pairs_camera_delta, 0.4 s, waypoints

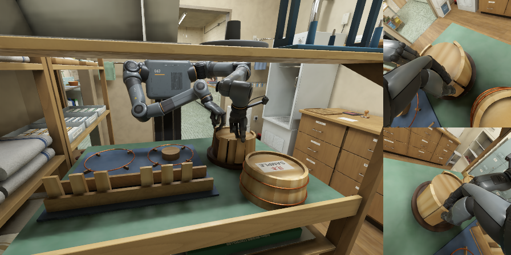R 135 -5 917, -3 95 32, 81 21 -55, 6, tips 17 35 123, 24 58 124, 6 57 124, -14 43 56. L 219 47 770, 7 99 7, 0 7 -100, 4, tips 19 -27 126, 24 -50 121, 6 -47 116, -13 -40 67. Base. Camera 1227, 1 -95 -32

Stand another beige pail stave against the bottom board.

R: position x=+2 y=+5 z=+0 rotation rx=+0.2 ry=+0.7 rz=+0.3 grip=-6 thumb thumb_x=+2 thumb_y=+15 thumb_z=-5 index index_x=-1 index_y=-7 index_z=-2 middle middle_x=+0 middle_y=-5 middle_z=-3 ring ring_x=+0 ring_y=-1 ring_z=+0 | L: position x=+0 y=+7 z=+7 rotation rx=+0.4 ry=-0.6 rz=+0.5 grip=-4 thumb thumb_x=+1 thumb_y=-16 thumb_z=-4 index index_x=-1 index_y=+6 index_z=-3 middle middle_x=+0 middle_y=-1 middle_z=+2 ring ring_x=+0 ring_y=+0 ring_z=+0 | base forward=+0 left=+0 turn_left=+0.0
